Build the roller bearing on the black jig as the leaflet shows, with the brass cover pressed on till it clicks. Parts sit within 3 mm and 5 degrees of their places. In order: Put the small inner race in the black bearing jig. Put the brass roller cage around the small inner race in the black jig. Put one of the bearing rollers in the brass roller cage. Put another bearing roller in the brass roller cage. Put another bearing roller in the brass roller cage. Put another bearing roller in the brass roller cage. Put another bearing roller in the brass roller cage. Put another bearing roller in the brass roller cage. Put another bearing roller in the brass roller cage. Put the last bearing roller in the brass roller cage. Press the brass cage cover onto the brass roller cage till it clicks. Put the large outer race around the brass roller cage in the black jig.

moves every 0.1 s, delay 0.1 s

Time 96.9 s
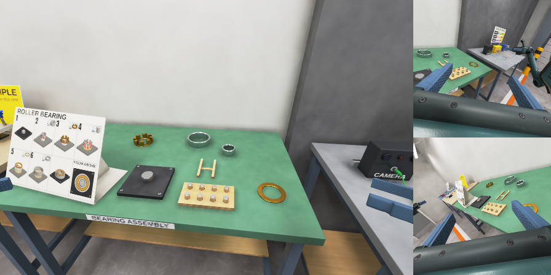C529 R575565317427511568568530567110e597612229 L426554299586507551551498414110e392602217 E503529

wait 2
R498499501499499499500
R495497502498498498500
R492495502497497497500
R490494502496496496500
R488493503495495495500
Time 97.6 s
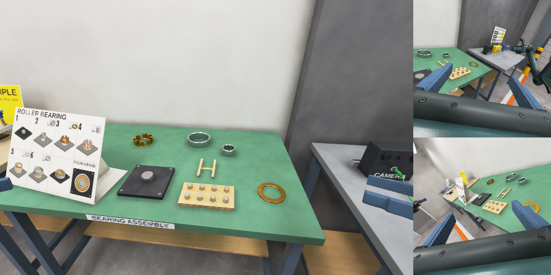C529 R572564318426516565566530569110e600610231 L426554299586507551551498414110e392602217 E503529

R487493503493495493500
R487493503492495491500
R488494502490496490500
R491496501489498488500
R496498500488501486500
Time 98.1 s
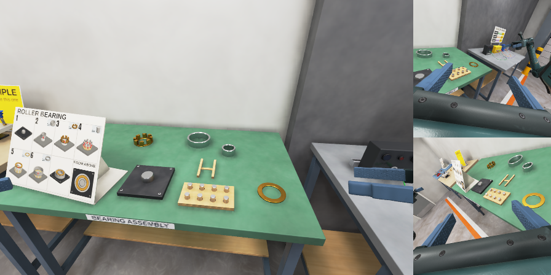C529 R566560320424534555565530570110e613598239 L426554299586507551551498414110e392602217 E503529

R502500499487504485500
R508500498486507484500e527452505
R516501496485511484500e526448498
R525501495485516484500e522447493
R533500493486519484500e518448487
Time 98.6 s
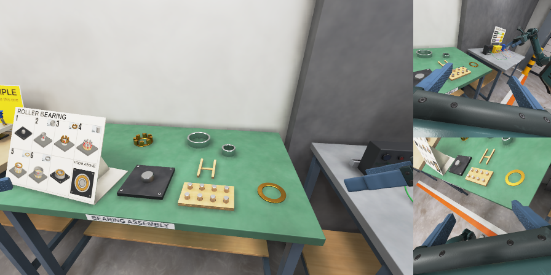C529 R570561318448570549582525552110e627574243 L426554299586507551551498414110e392602217 E503529

R540498491488523485500e514447480
R546496487489527486500e511451474
R551493481490529488500e505456468
R554491477492531490500e502459464
R555490472494532492500e497463461
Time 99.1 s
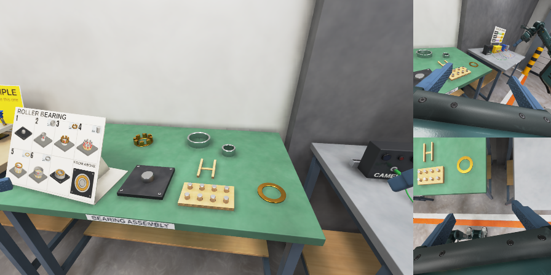C529 R594558311492589545600508502110e634547232 L426555299586507551551498414110e392602217 E503529

R554489468496533493500e494472460
R551489464497533495500e491477461
R546492461498532496500e489482460
R541493460499530498500e488488462
R536494460500528499500e487493465
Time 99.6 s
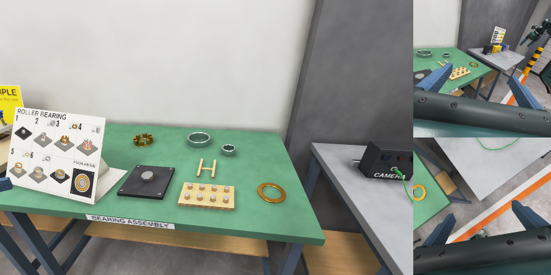C529 R621553292526591534582498444110e630531209 L426554299586507551551498414110e392602217 E503529

R530496462500525500500e487496469
R524498465500522500500e488498474
R519499470501519501500e489499478
R514500476501515501500e491501482
R510501482500511501500e493500487
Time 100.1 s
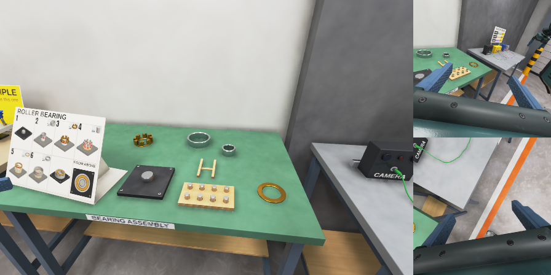C529 R635552274536591522552500414110e623529193 L426554299586507551551498414110e392602217 E503529

R506501488500506500500e496502493
R503500495500503500500e498500496
Re500500499
hold
hold
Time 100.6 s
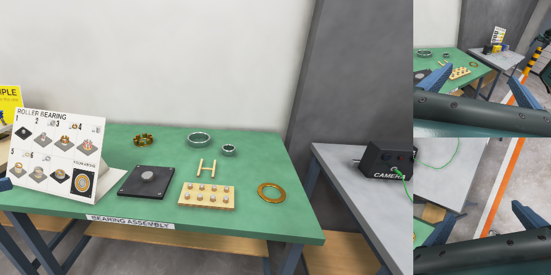C529 R637552269538591519544500410110e621529189 L426554299586507551551498414110e392602217 E503529

hold
B503501502
B510504508
B519508516
R499500502 B529512523
B538516530
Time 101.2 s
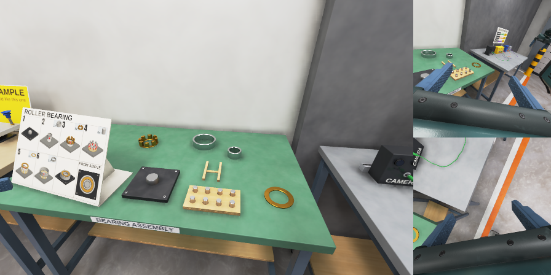C529 R637552269538591519544500410110e621530187 L426554299586507551551498414110e392602217 E503529

B546519536
B552522541
B556525545
B559527548
B561527549
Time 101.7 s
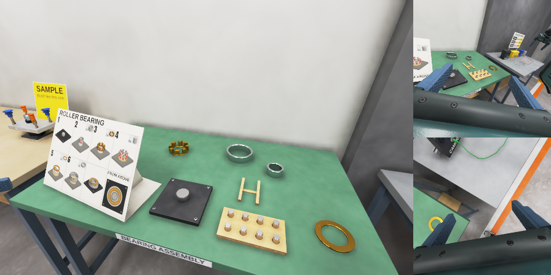C529 R637552269538591519544500410110e621530184 L426554299586507551551498414110e393602216 E503529

B561527549
B560527548
B557525546
B553523543
B547521539
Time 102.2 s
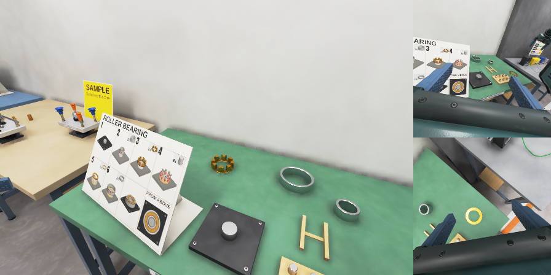C529 R637552269538591518544500410110e621529189 L426554299586507551551498414110e392602217 E503529

B540517533
B532513526
B523510518
B514506511
hold
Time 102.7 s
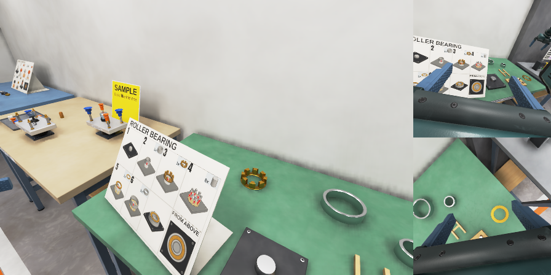C529 R637552269538591518544500410110e621529188 L426554298586507551551498414110e392602216 E503529

hold
hold
hold
hold
E496502
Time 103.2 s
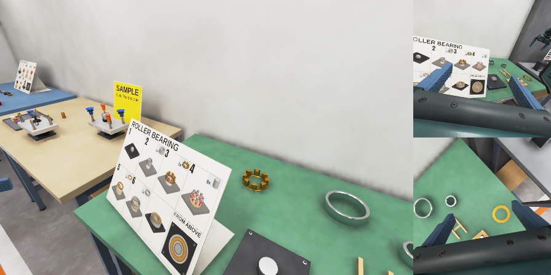C529 R637552269538591519544500410110e621530189 L426554299586507551551498414110e392602217 E503529

E476513
E446530
E414547
E395557
E394557
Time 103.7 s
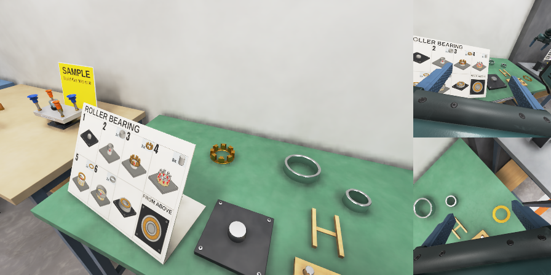C536 R623549302532591527565500424110e627527221 L411551280571507570570498429110e398599192 E489536

E414546
E447529
hold
hold
hold
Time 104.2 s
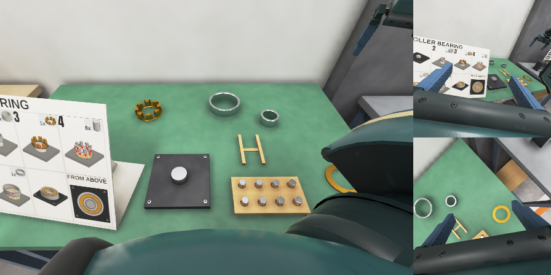C548 R589545344520591537587500451110e621522268 L399547247542507591591498458110e417595161 E469547

hold
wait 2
R497505504500499500480
R492512509500497500500
R486522516500495500500
R481530521500493500500
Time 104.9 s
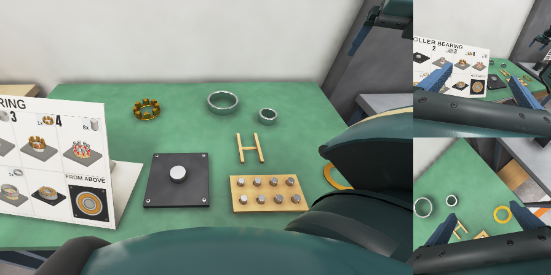C548 R587546345520591537588500453103e621523270 L399547247541507591591498459110e417595160 E469548

R478534525500492500500
R477535527500491500500
R476536527500491500500
R476537526500491500500
R476537526501491500500
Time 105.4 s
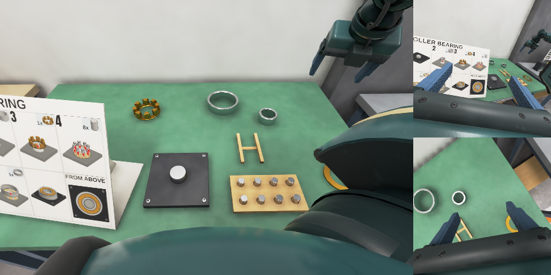C548 R575565359514591539595500467090e619525284 L399547247541507591591498459110e417595160 E469548

R476536526501491500500
R476536527500491500500
R477537527500491500500
R478538525501492500500
R479538524501492500500
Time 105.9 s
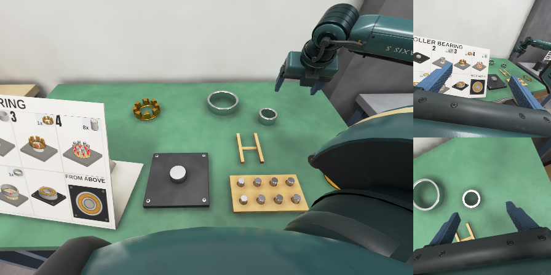C548 R563584372508591541598500482090e614532300 L399547247541507591591498459110e417595160 E469548

R482539521500493500500
R485538517500495500500
R491530510501497500500
R497520504501498500500
R500510501
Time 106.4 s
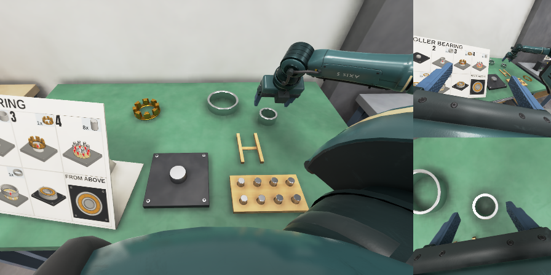C548 R553606383503591542600500494090e607542311 L399547247541507591591498459110e417595160 E469548

hold
hold
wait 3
R501499500
hold
hold
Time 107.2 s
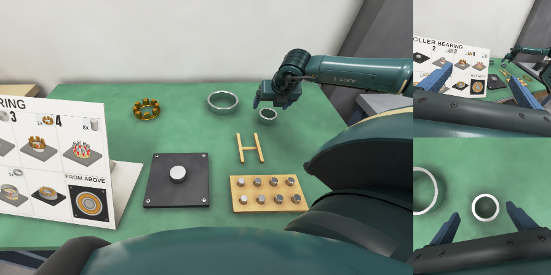C548 R553608384502591542600500495090e607542311 L399547247541507591591498459110e417595160 E469548

hold
R501506502
R503512505
R503515506
R503514506
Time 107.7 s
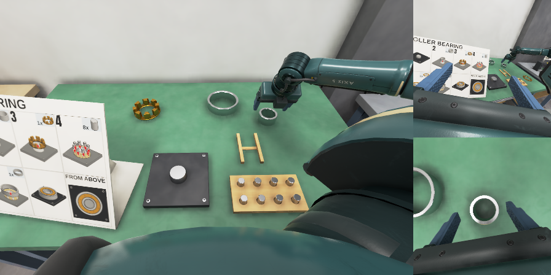C548 R554611385502591542600500495090e606543312 L399547247541507591591498459110e417595160 E469548

R502510503
R501507501
R500511500
R500516500
R499517500
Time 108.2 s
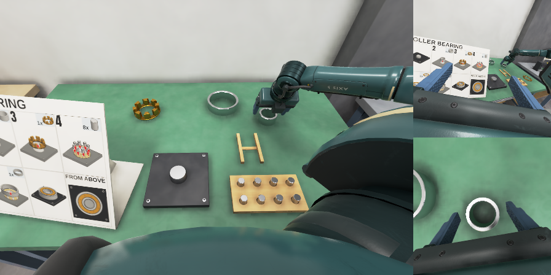C548 R555618386502591542600500495090e605545313 L399547247541507591591498459110e417595160 E469548

R500514500
R500508500
hold
hold
R500500500500500500465
hold
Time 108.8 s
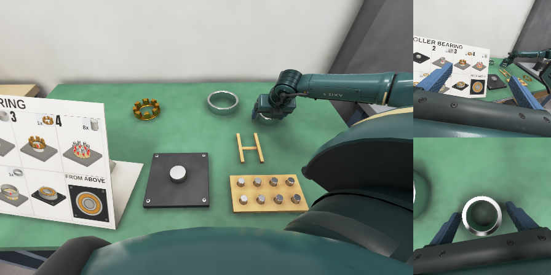C548 R554622386502591542600500495090e604547314 L399547247541507591591498459110e417595160 E469548

hold
hold
hold
hold
R500498500
R500492500
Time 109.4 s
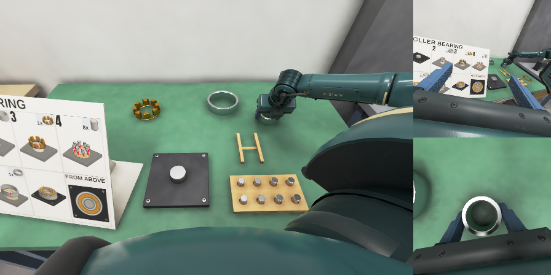C548 R554622386502591542600500495065e604547314 L399547247541507591591498459110e417595160 E469548

R499482499
R495467496500499500500
R489457491500497500500
R477461482500493500500
R466473473500490500500
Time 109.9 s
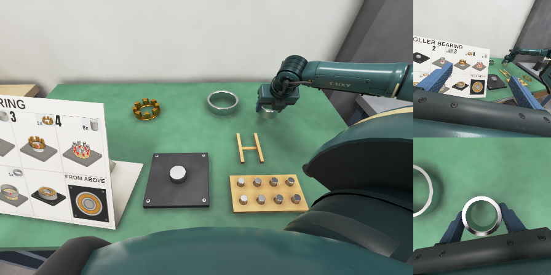C548 R552610384501591542600500497065e606543312 L399547247541507591591498459110e417595160 E469548

R459484468500489500500
R457490466500488501500
R456495465500487501500
R456497465500488500500e487510514
R456499465500488500500e483510517
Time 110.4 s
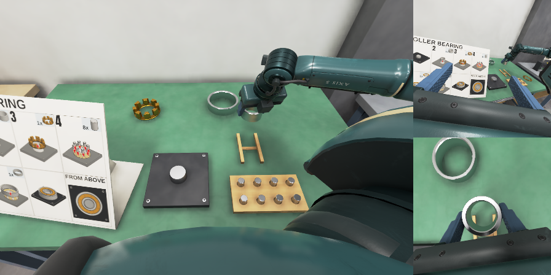C548 R531602367492591541598500518065e604545314 L399547247541507591591498459110e417595160 E469548

R456499465500488501500e481514517
R457500464500487501500e476516518
R457500465500487500500
R456499465500488500500
R457500464499488500500
